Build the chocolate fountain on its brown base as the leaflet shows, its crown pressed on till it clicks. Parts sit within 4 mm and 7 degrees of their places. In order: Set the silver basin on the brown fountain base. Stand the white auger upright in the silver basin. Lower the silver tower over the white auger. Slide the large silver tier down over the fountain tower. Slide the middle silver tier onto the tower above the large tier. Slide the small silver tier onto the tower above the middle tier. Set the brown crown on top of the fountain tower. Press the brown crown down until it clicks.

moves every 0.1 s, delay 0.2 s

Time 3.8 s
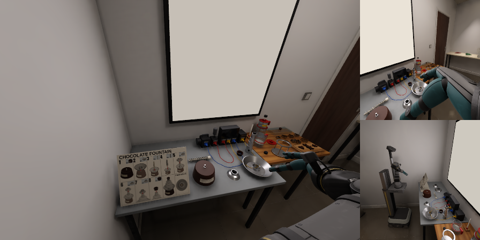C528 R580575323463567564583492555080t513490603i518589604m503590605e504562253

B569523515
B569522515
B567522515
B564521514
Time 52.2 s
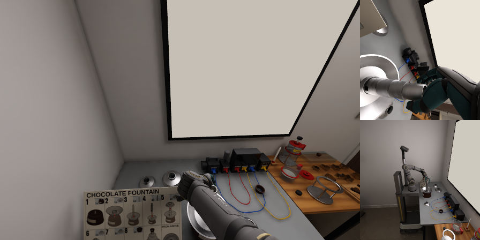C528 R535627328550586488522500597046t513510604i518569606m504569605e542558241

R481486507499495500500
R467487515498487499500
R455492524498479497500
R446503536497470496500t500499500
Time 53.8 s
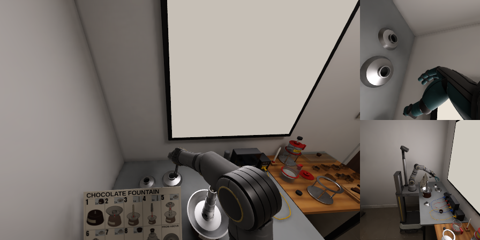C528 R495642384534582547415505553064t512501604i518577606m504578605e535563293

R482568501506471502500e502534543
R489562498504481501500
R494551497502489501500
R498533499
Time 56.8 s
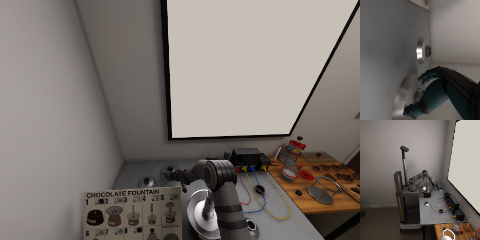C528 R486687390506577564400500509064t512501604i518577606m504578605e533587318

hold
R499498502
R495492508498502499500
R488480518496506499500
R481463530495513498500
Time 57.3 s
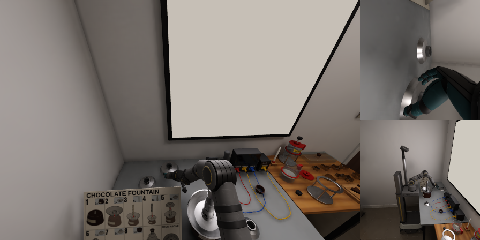C528 R486686391506577564400500510064t512501604i518577606m504578605e533588318

R478446541495520498500
R479432545497525499500e486494494
R484426542499528502500e488494494
R491434534502526503500e491495495
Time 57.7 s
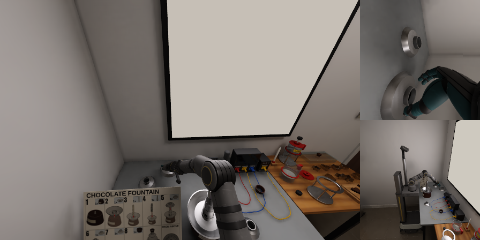C528 R481675400517580558403503524064t512501604i518577606m504578605e531587317

R497452523502519503500e493496496
Re496498498
R500489504501504501500
R501497501
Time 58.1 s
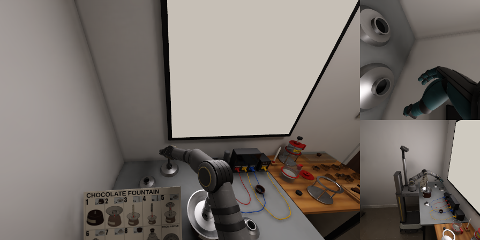C528 R478655411529580552413500549064t512501604i518577606m504578605e528585316

hold
hold
hold
hold
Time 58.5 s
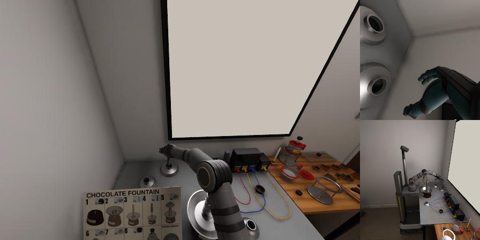C528 R478655411530580552413500549064t512501604i518577606m504578605e528585315

R501502500
R501505501
R502515502
R503527502
R503541502
R503553501
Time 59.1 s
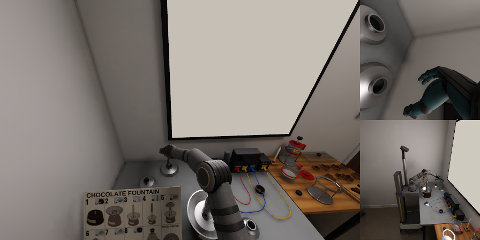C528 R478657411530580552413500549064t512501604i518577606m504578605e526586316

R503559501
R503558502500500499500e445534493
R503546503e453535494
R503534505e469531496
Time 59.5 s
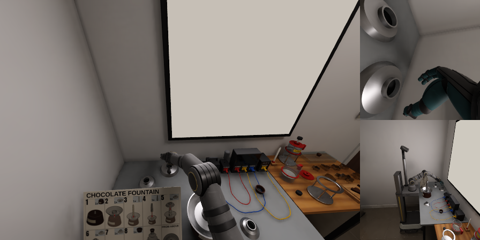C528 R479675412530580552413500550064t512501604i518577606m504578605e514594316

R503522504e484522499
R503514503
hold
hold
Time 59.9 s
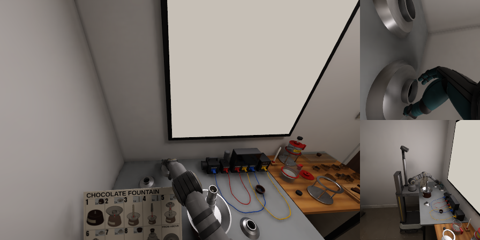C528 R480686413530580552413500550064t512501604i518577606m504578605e506602315

hold
hold
Rt502512500i500489500
Ri500485500
Ri500485500
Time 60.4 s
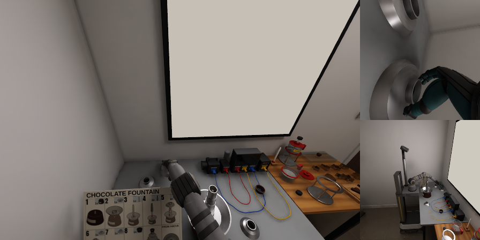C528 R480687413530580552413501550064t512501604i518577606m504578605e506603315

Rt501508500i499486499
Rt501511500i499485498
Ri499487498
Rt502513499
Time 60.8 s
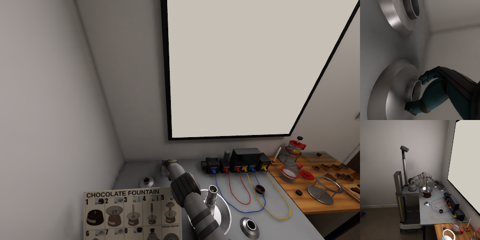C528 R480687413530580552413500550053t514507605i518567606m504578605e506603315

hold
hold
R500498500
R501494500
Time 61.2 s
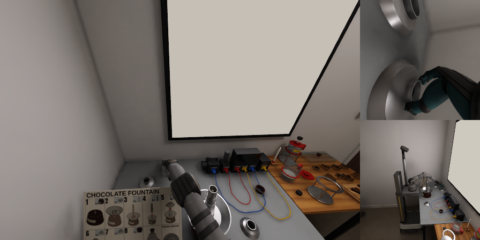C528 R480687413530580552413501550053t514507605i518567606m504578605e506603315

R501485500
R502475499
R503466497500499500500e527470502
R504459495e547466506
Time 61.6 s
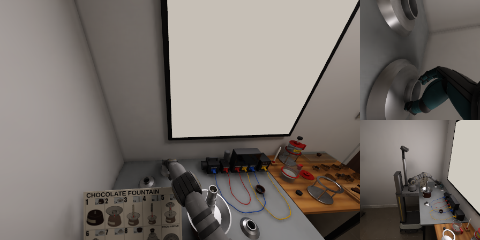C528 R480684413530580552413501550053t515507605i518567606m504578605e508600315

R505450492500497501500e557464505
R508438485501494501500e563459497
R512427476501491501500e565454486
R518425465500488500500e569454476
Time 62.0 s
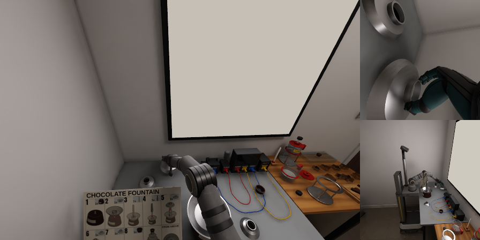C528 R481670411529580553412500548053t515507605i518567606m504578605e523589317

R523428456500485500500e575459469
R528435448500481500500e581469464
R531441442500478500500e587483461
R533446437500476500500e592499459
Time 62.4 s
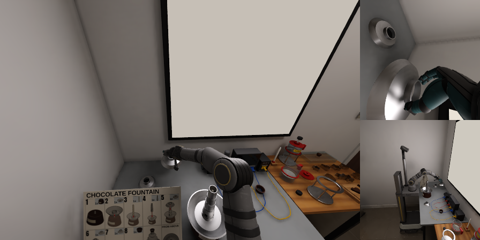C528 R487647399521580557406500535053t515507605i518567606m504578605e546575308

R534449435500474501500e592515458
R535449434500473501500e588530458
R536448435500471501500
R536446436501470501500
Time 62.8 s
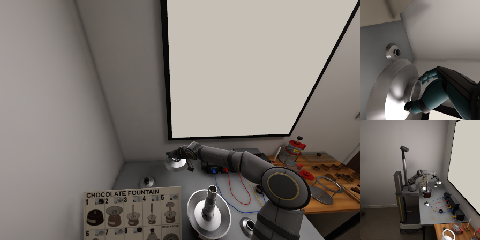C528 R497631379505580560400500508053t515507605i518567606m504578605e574576295

R536445438500469501500
R538447439500467501500
R540452440499466501500
R546463440499466502500
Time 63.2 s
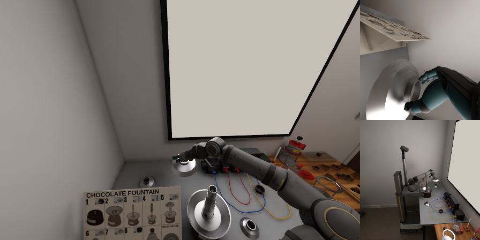C528 R508614359486579560403501476053t515507605i518567606m504578605e592591285

R550476440499467502500
R552489442499470502500
R550499447499474501500
R542506457499479501500
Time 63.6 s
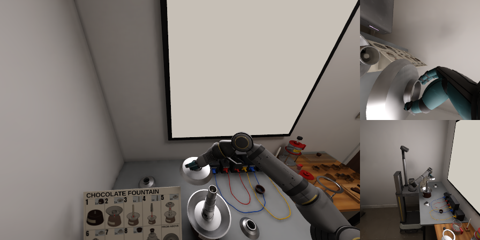C528 R522604340465579551417500444053t515507605i518567606m504578605e600603278

R532508468499484500500
R519508481
R510506490
hold
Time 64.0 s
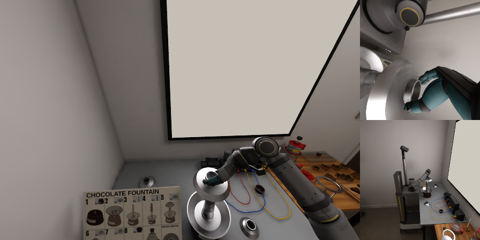C528 R534606328456578544430500429053t515507605i518567606m504578605e603612272

R501502499499499501500
hold
hold
hold
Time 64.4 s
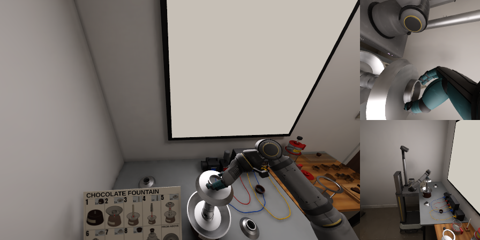C528 R535607327455578542431499428053t515507605i518567606m504578605e603613271

hold
hold
hold
R499500501
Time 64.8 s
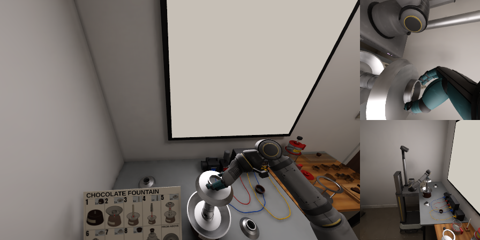C528 R535607327454578542431499427053t515507605i518567606m504578605e603613271

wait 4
R500501501
R500503501
R500509501501500499500
R500515501
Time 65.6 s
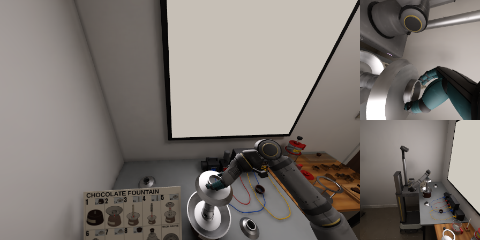C528 R534608327454578542431499427053t515507605i518567606m504578605e603614272

R499521501501500498500
R499525501501500499500
R500530500
R500535500
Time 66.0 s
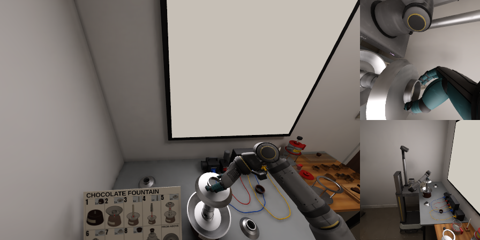C528 R534613327455579543431500427053t515507605i518567606m504578605e603616270

R500540500
R500542500
R500539500
R500533500
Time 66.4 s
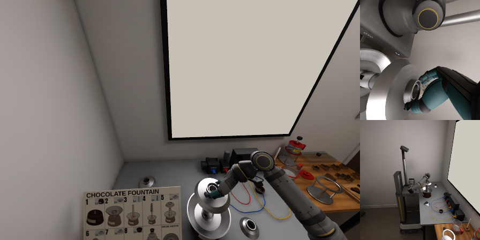C528 R534622327455578543431501427053t515507605i518567606m504578605e604621268

R500522500
R500513501
hold
R500502501
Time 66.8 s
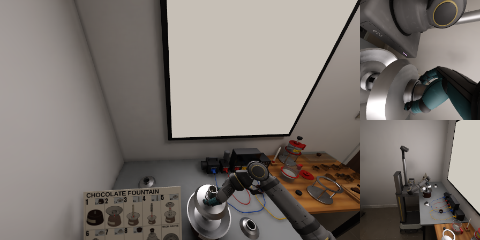C528 R534634327455578543431501427053t515507605i518567606m504578605e604628264

hold
hold
hold
R500500500
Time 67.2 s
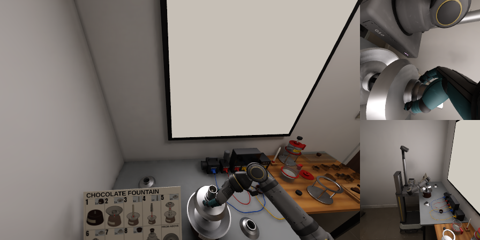C528 R534635327455578543431501427053t515507605i518567606m504578605e604628264

R500501500
R501502500
R501503500
R501505499
R501506499
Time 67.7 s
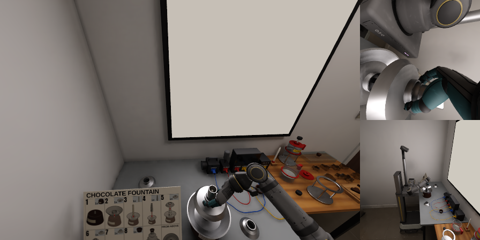C528 R534636327456578543431501427053t515507605i518567606m504578605e604628264

R500507500
R500507500
R500507501e499507500
R500507501
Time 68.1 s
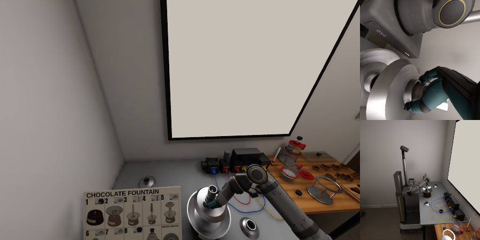C528 R535638326456578543431501427053t515507605i518567606m504578605e604629263

R500507501
R500507500
R500507500
R500507500e500498496
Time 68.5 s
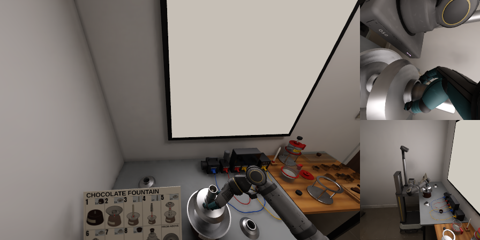C528 R534640327455578543431501427053t515507605i518567606m504578605e603631263

R500507501e501494495
R500507501e501490495
R500507501e501492495
R501507500
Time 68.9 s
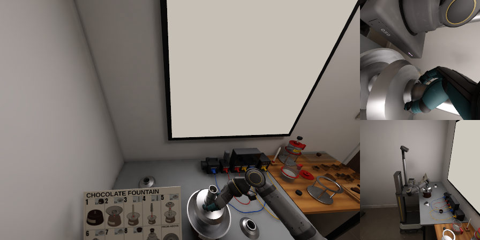C528 R534643327456578543431501427053t515507605i518567606m504578605e603630261

R501507500
R501507500
R500507501
R500507501
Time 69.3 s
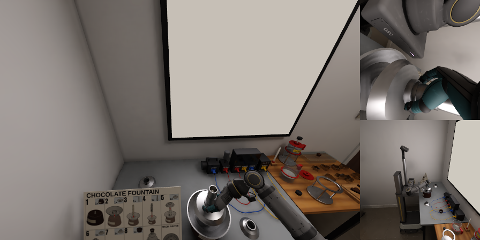C528 R535645327456578543431501427053t515507605i518567606m504578605e604630260

R500507500
R500507500
R500507500
R500507501
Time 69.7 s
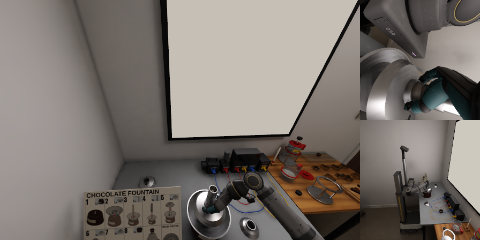C528 R535648327455578543431501427053t515507605i518567606m504578605e603631259

R500506501
hold
R500502500
hold
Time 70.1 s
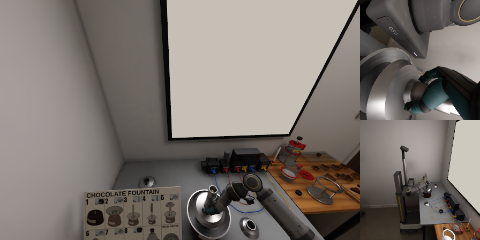C528 R534650327455578543431501427053t515507605i518567606m504578605e603631259

hold
R500501501
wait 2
Rt501506500i500494499
Rt500499500i500499500
Ri500501500m500501500
Rt500499500i500501500m500502500
Rt500498500i500502500m500503500
Rt500497500i500503500m500504500
Rt500495500i500510500m500504500
Ri500510500m500501500
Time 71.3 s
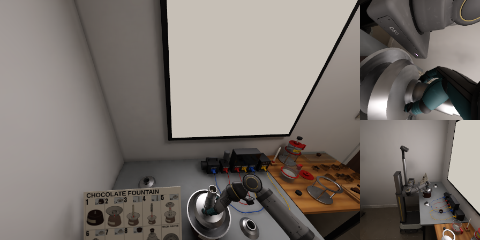C528 R534650327456578543431501427057t514505605i517569606m504580605e603632259

Rt499498500i500506499m500499500
Rm500497500
Rm500497500
hold
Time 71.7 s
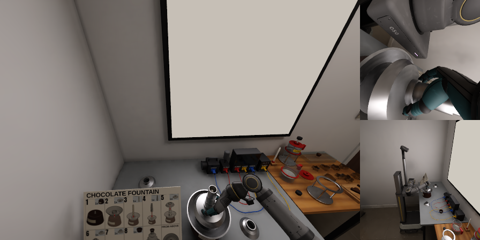C528 R534650327456578543431501427067t513500605i518579605m504581605e603632259

hold
R501498500
R502496498
R506489494
R511480490
R517465484
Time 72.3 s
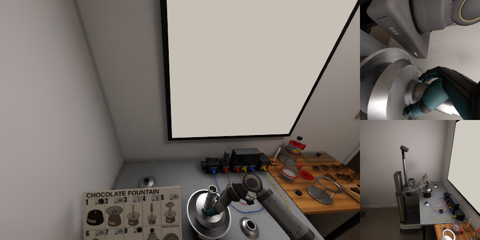C529 R537650324455578543431501427066t513500605i518579605m504579605e605631256

R521452480
R520442480499499500500
R515437484
R504440494
